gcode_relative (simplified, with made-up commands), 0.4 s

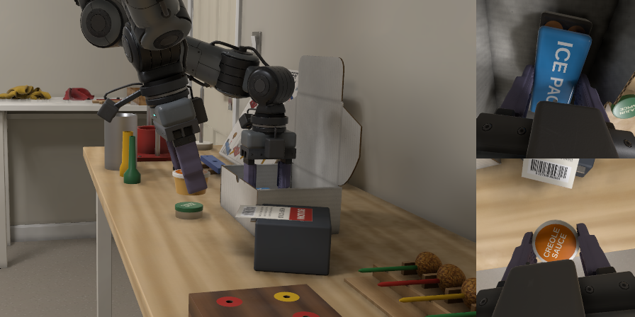R 240 -243 988, 29 0 -96, 0 -100 0, 54. L 434 -31 908, 0 0 -100, -100 -1 0, 55. Base. Camera 29 -1175 1186, 29 94 -17, 96 -29 3

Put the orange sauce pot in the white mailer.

T1 G91 G1 X0.0 Y0.0 Z0.0 A0.0 B0.0 C0.0 S53.1
T2 G91 G1 X-0.4 Y0.5 Z-2.0 A0.0 B0.0 C0.0 S65.7
